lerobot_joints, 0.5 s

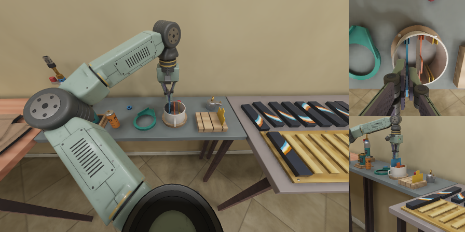R joints -54 107 69 100 68 107 128, 682 6 143, 0 0 -100, -2 -100 0, 2. Torso joints 584. Camera 237 -3 466, 71 -2 -71, -3 -100 0
{"j1.pos": -54.3, "j2.pos": 107.3, "j3.pos": 68.6, "j4.pos": 100.4, "j5.pos": 68.0, "j6.pos": 107.0, "j7.pos": 128.3, "grip.pos": 2, "t1.pos": 583.5}

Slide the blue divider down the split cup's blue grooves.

{"j1.pos": -56.5, "j2.pos": 106.7, "j3.pos": 74.8, "j4.pos": 105.2, "j5.pos": 69.4, "j6.pos": 99.8, "j7.pos": 128.3, "grip.pos": 0, "t1.pos": 583.9}
